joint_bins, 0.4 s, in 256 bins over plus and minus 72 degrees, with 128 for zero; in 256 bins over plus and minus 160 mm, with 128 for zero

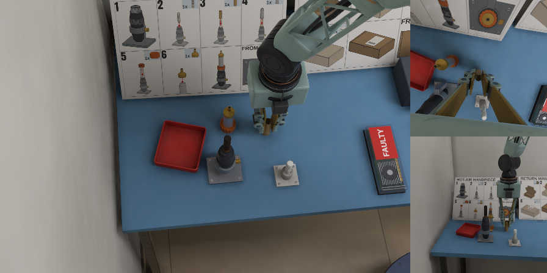R joints 41 46 112 -1 22 -131, 565 -470 57, 0 0 -100, -100 0 0, 19. Torso joints 148. Camera 792 142 1362, -5 -41 -91, -99 10 1

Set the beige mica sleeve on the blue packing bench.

128 128 128 128 128 128 22 128
